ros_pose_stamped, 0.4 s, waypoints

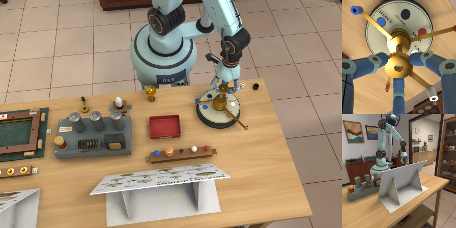R 286 152 171, 0 -1 -100, -10 99 -1, 35, tips 0 -26 146, 22 13 146, -23 13 146. Base. Camera 918 -238 1128, -51 14 -85, 26 96 0
pose: {position: {x: 0.2859, y: 0.1519, z: 0.1713}, orientation: {x: 0.051, y: -0.999, z: 0.003, w: 0.001}}
gripper: {position: 0.0354}
thumb: {thumb_x: 0.0000, thumb_y: -0.0259, thumb_z: 0.1459}
index: {index_x: 0.0219, index_y: 0.0125, index_z: 0.1456}
middle: {middle_x: -0.0226, middle_y: 0.0126, middle_z: 0.1458}
base: {forward: 0.0000, left: 0.0000, turn_left: 0.000}

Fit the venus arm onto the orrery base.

pose: {position: {x: 0.2850, y: 0.1522, z: 0.1573}, orientation: {x: 0.041, y: -0.999, z: -0.003, w: -0.002}}
gripper: {position: 0.0206}
thumb: {thumb_x: 0.0000, thumb_y: -0.0110, thumb_z: 0.1397}
index: {index_x: 0.0033, index_y: 0.0016, index_z: 0.1365}
middle: {middle_x: -0.0030, middle_y: 0.0006, middle_z: 0.1358}
